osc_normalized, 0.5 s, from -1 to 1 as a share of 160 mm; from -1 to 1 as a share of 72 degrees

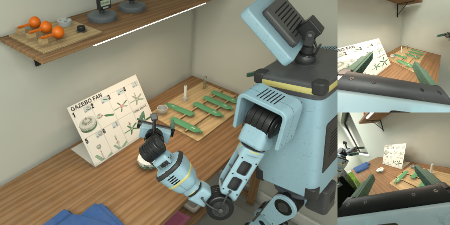R 338 -210 290, 65 76 -10, 76 -65 0, 110. L 402 371 318, 66 -74 -11, -74 -63 -23, 110. Base. Camera -394 1112 1098, 58 -59 -57, -71 -71 0

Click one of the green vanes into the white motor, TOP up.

[0.000, 0.000, 0.000, 0.000, 0.000, 0.000, -1.00, 0.000, 0.000, 0.000, 0.000, 0.000, 0.000, -1.00, 0.101, 0.485, 0.222]
